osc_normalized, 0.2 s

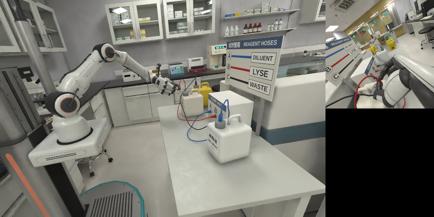R 715 281 214, 88 -22 -43, -24 -97 1, 2, tips 25 50 155, 26 81 157, 9 65 88, -15 62 79, -32 60 72. Base. Camera 446 -725 495, 11 92 -38, 98 -17 -11

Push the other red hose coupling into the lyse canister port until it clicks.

[0.143, -0.036, 0.011, -0.002, 0.021, -0.004, 1.00, 0.000, 0.000, 0.000, 0.004, -0.007, -0.001, 0.000, -0.006, 0.007, 0.000, 0.000, 0.000, 0.000, 0.000, 0.000, 0.000, 0.000, 0.000]
